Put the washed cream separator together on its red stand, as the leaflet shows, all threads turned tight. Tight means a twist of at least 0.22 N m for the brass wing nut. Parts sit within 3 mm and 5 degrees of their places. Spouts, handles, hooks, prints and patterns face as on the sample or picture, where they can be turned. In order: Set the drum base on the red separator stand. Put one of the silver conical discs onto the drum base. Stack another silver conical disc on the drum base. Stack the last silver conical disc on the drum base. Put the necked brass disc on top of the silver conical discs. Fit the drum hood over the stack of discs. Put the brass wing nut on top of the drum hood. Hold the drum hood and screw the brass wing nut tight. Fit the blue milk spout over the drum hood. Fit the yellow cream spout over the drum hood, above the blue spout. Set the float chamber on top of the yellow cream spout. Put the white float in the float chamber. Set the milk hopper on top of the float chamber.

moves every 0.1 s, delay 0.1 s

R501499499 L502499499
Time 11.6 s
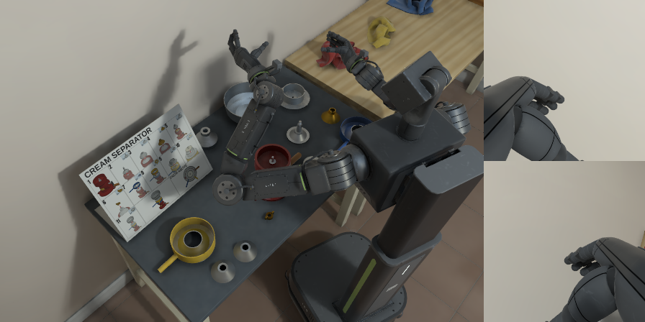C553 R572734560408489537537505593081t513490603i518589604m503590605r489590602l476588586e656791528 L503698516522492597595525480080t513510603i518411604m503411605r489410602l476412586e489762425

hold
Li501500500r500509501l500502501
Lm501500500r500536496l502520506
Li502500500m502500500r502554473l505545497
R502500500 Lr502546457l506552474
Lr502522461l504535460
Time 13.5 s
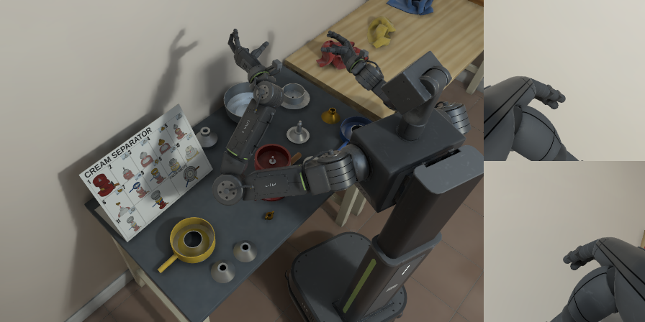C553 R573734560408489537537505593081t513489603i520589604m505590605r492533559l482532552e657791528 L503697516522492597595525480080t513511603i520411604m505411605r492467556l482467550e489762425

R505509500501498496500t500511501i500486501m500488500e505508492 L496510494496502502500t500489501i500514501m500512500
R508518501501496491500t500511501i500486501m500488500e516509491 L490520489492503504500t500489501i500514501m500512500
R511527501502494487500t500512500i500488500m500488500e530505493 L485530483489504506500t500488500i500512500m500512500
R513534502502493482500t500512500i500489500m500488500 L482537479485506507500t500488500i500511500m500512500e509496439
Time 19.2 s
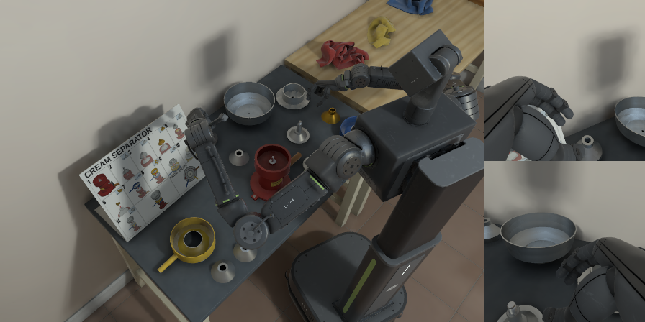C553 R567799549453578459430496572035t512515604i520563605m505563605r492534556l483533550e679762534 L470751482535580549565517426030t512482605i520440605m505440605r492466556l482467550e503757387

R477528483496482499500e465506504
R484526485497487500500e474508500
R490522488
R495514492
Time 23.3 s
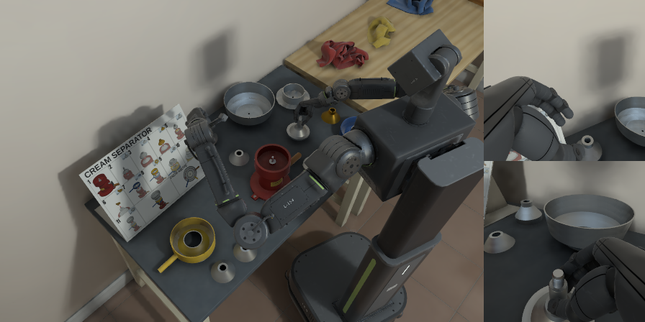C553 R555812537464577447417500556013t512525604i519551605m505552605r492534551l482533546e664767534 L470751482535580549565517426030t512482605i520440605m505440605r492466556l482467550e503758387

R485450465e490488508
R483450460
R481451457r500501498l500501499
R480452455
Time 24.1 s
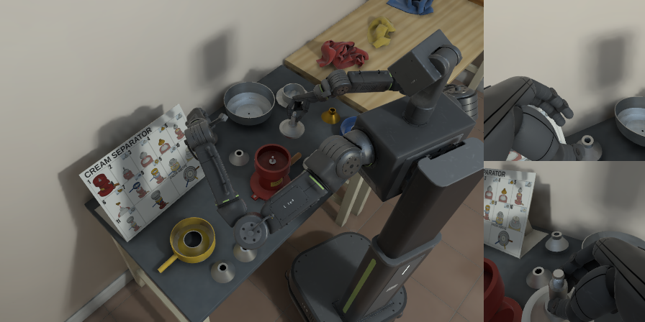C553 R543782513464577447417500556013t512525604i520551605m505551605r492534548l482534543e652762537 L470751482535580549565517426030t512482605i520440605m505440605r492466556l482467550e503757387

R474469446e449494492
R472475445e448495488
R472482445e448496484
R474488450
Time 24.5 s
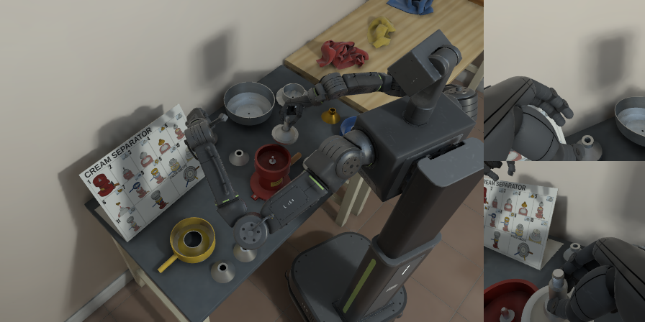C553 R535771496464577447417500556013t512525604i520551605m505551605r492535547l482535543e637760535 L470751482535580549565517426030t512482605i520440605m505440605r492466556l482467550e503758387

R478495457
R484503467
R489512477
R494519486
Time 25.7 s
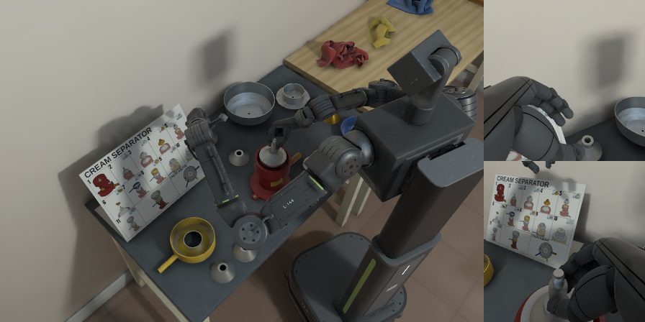C553 R524777478464577447417500556013t512525604i520551605m505551605r492535547l482535543e622765526 L470751482535580549565517426030t512482605i520440605m505440605r492466556l482467550e503758387

hold
R502498500t502522491m500491496r499501500
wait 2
R502499500501500499500
R502499500503500498500
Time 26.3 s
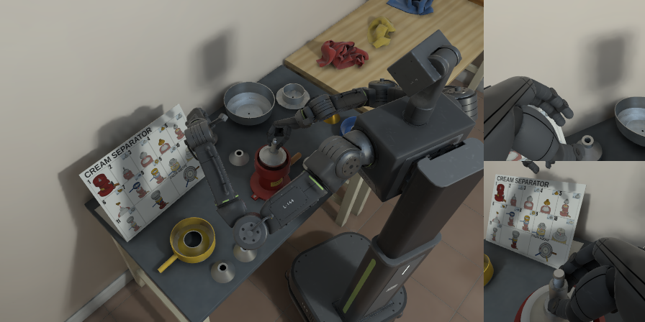C553 R524777478464577447417500556013t512526604i520551605m505552605r491536547l482535543e623765526 L470751482535580549565517426030t512482605i520440605m505440605r492466556l482467550e503758387

R502501500504500498500
R502503500
R502504500
R502505499
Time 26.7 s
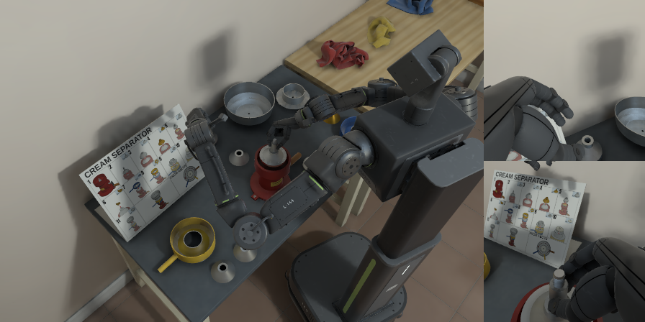C553 R525777478465579450417500556013t512526604i520551605m505552605r491536547l482535543e622764526 L470751482535580549565517426030t512482605i520440605m505440605r492466556l482467550e503758387

R502505499
R502506499
R502505500
R502505500t504522492m499490496
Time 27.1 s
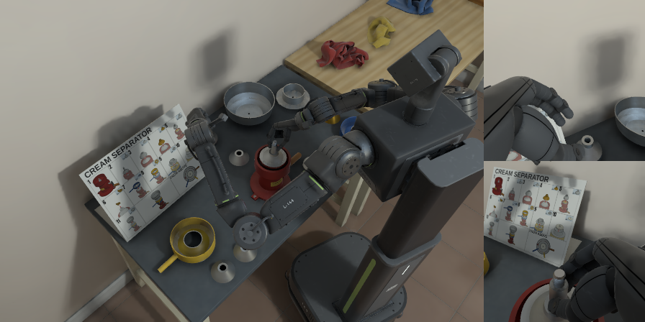C553 R525780478466579450417500556013t512526604i520551605m505552605r491536547l482535543e622765525 L470751482535580549565517426030t512482605i520440605m505440605r492466556l482467550e503758387

R501505500
R501505500e500499500
R501506500
R502506500
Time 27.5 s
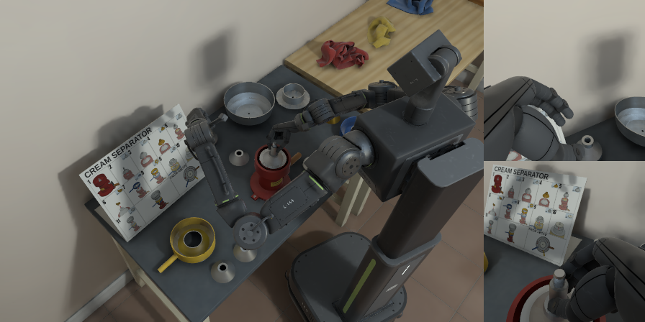C553 R525782478466579450417500556013t512526604i520551605m504551605r491536547l482535543e623766525 L470751482535580549565517426030t512482605i520440605m505440605r492466556l482467550e503757387

R502506500
R502505500
R502504500
hold
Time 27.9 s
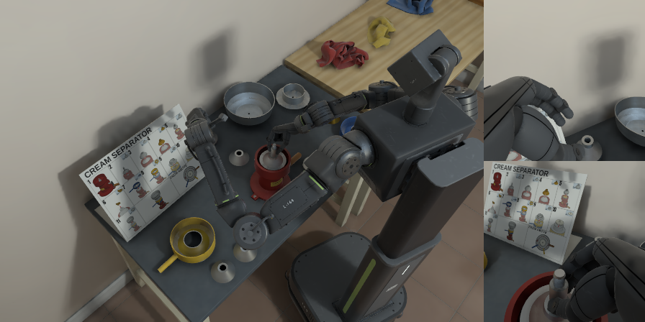C553 R525784478466579450417500556013t512526604i520551605m504551605r491536547l482535543e623767525 L470751482535580549565517426030t512482605i520440605m505440605r492466556l482467550e503757387

hold
hold
R501499500
hold
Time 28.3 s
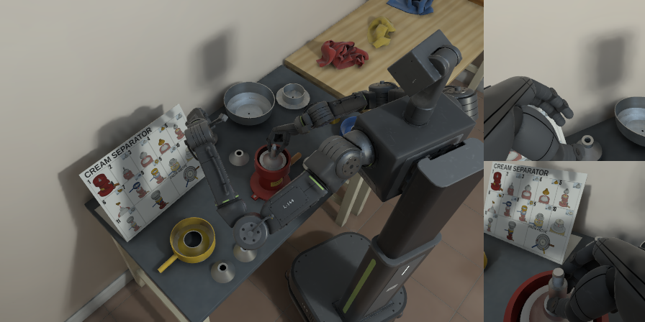C553 R525785478465579450417499556013t513526604i520552605m504551605r491536547l482535543e624767525 L470751482535580549565517426030t512482605i520440605m505440605r492466556l482467550e503757387

hold
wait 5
Rt501521492m500491496
R502500499t500510497i499495498m500496498
R502501499t500499500i500501500m500500501
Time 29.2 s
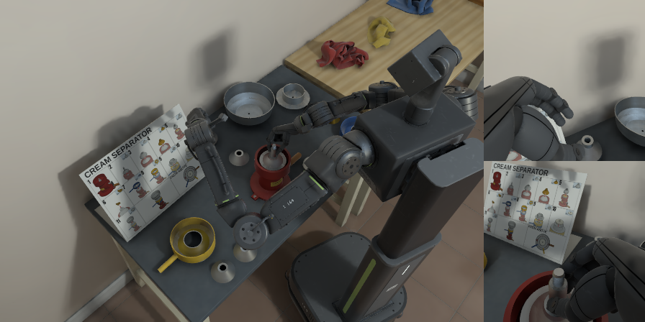C553 R525784478466579450417499556013t513526604i520551605m504551605r491536547l482535543e623767525 L470751482535580549565517426030t512482605i520440605m505440605r492466556l482467550e503757387

Rm500501500
Rt500498500i500501500m500502500
Rt500498500i500502500m500502500
Rt500497500i500503500m500503500
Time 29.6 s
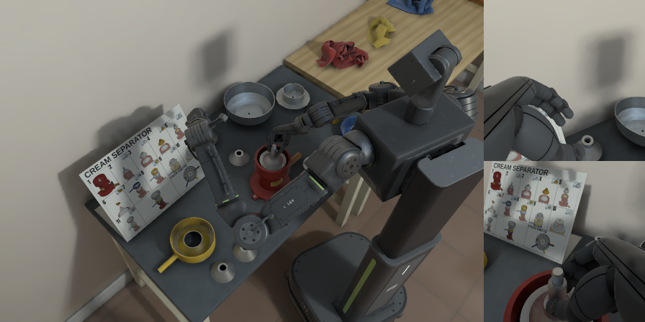C553 R525785478466579450417499556017t513524604i520553605m504553605r491536547l482535543e624767525 L470751482535580549565517426030t512482605i520440605m505440605r492466556l482467550e503757387

Rt500495500i500506500m500506500r500500502l500499503
Rt500496500r500499503
Ri500503500m501504500r500498506
Rl501498503
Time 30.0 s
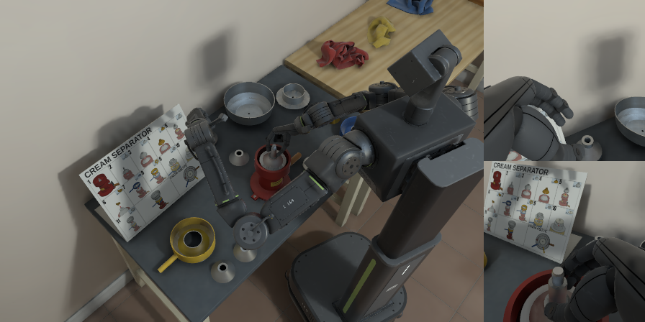C553 R525785478466579450417500556027t513519604i520559605m504559605r491535549l481534546e624767525 L470751482535580549565517426030t512482605i520440605m505440605r492466556l482467550e503757387

Rr500500503l501499503
Rr500500502l501499503
R502494501r500500502
R504485503
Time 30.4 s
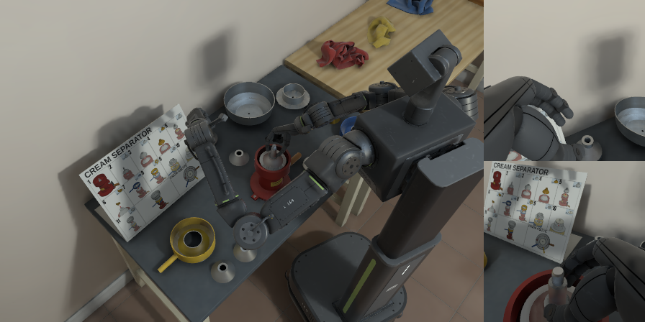C553 R525785478466579450417500556028t513519604i520559605m505560605r491534554l482533549e624767525 L470751482535580549565517426030t512482605i520440605m505440605r492466556l482467550e503757387

R506473506l500500501
R509462510r500500501
R513459514
R517462519
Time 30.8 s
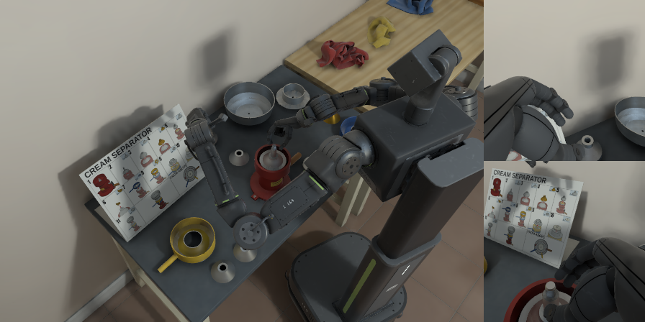C553 R526776480465579450417499556028t513519604i520559605m505560605r491534555l482532550e624764527 L470751482535580549565517426030t512482605i520440605m505440605r492466556l482467550e503757387

R522472524501499501500e519483520
R528482530
R535492538502498501500
R542500545502498502500
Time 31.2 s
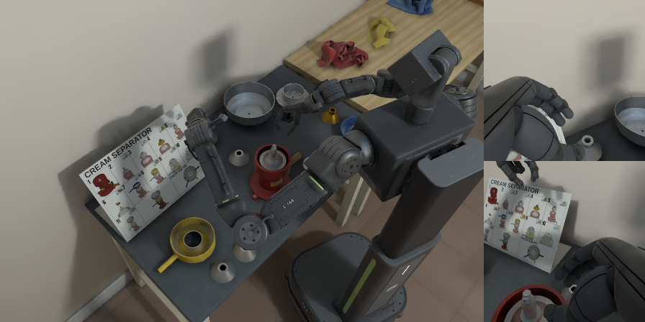C553 R533768488465579450417498556028t513519604i520559605m505560605r491534556l482533550e629759533 L470751482535580549565517426030t512482605i520440605m505440605r492466556l482467550e503757387

R546505550
R548508552502499502500
R549509553502499502500e570492510
R549509553502498502500e570488506
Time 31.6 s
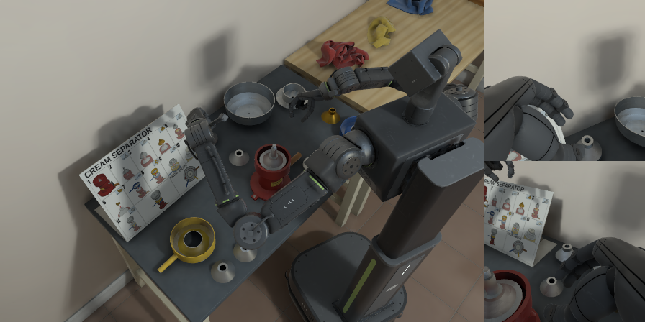C553 R547769505464580452416495554028t513519604i520559605m505560605r491534556l482533550e648758539 L470751482535580549564517426030t512482605i520440605m505440605r492466556l482467550e503757387

R550509553502498502500e568485502
R550508553502498502500
R550508554502499502500
R549508554502499502500
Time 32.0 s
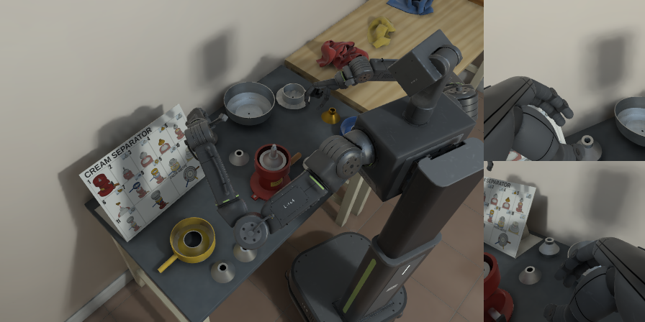C553 R563772522463580453415492552028t513519604i520559605m505560605r491534556l482533550e670754540 L470751482535580549565517426030t512482605i520440605m505440605r492466556l482467550e503758387

R549508554502499502500
R549508553502499503500
R549508554502498503500
R550509554
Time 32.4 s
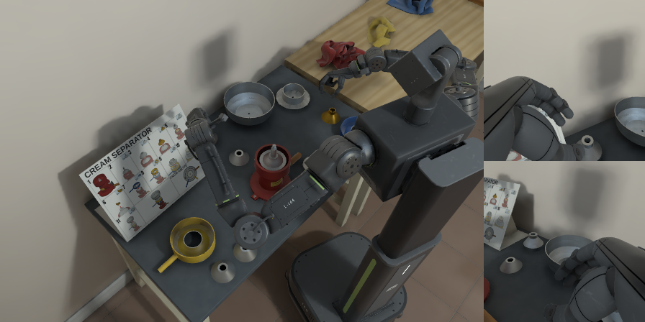C553 R578775539462580454415489551028t513519604i520559605m505560605r491534556l482533550e687750536 L470751482535580549565517426030t512482605i520440605m505440605r492466556l482467550e503758387

R550509554502498502500
R549509553502499502500
R547508551502499502500
R545508548502499502500
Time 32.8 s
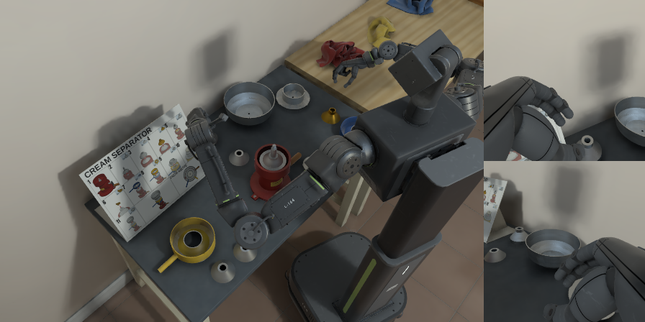C553 R594778557461580454414486550028t513519604i520559605m505560605r491534556l482533550e697748532 L470751482535580549565517426030t512482605i520440605m505440605r492466556l482467550e503758387

R538506540502498502500e504500497
R529504530e502499499
R518503519
R510501510501500500500
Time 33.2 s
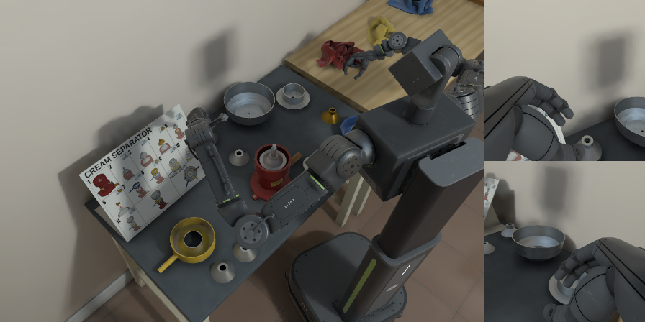C553 R606780570460580455414484548028t513519604i520559605m505560605r491534556l482533550e699748530 L470751482535580549565517426030t512482605i520440605m505440605r492466556l482467550e503757387

hold
hold
hold
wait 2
R500500499
